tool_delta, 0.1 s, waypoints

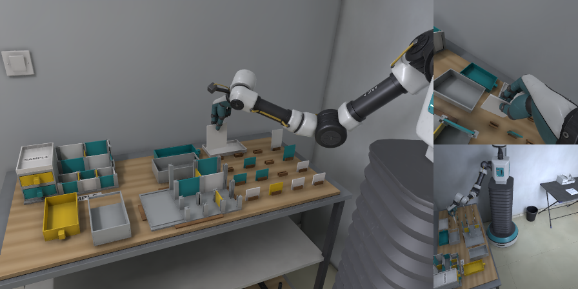R 17 478 1117, -14 99 -3, -39 -3 92, 0, tips 15 39 124, 24 52 126, 6 54 125, -10 42 56, -22 41 51. Base. Camera 692, 2 44 90, 100 -3 0

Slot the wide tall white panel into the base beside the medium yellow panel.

R594463492503501500500t502514495i498492497m499496498r500500501l501500501 B500500500
